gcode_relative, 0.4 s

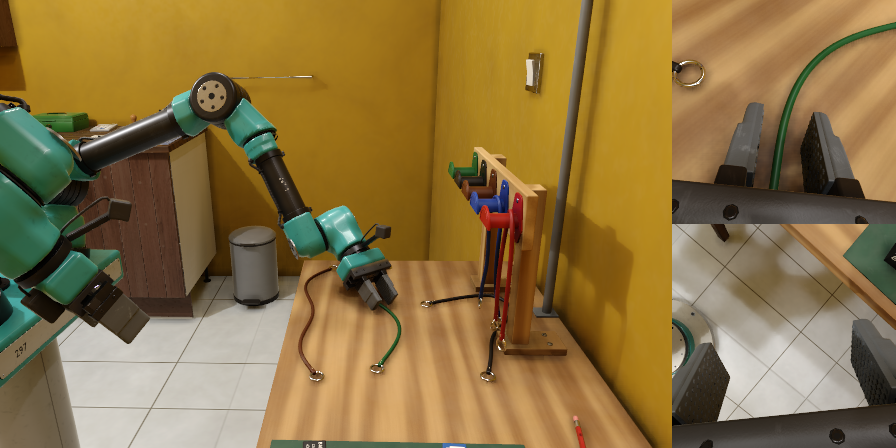R 483 -394 194, 45 34 -83, 77 -61 17, 94. L 818 13 23, 53 -63 -57, -77 -64 0, 32. Camera 816 -945 514, -9 94 -33, 100 9 -1

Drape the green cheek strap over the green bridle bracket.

T2 G91 G1 X0.0 Y0.0 Z0.0 A0.0 B0.0 C0.0 S0.0
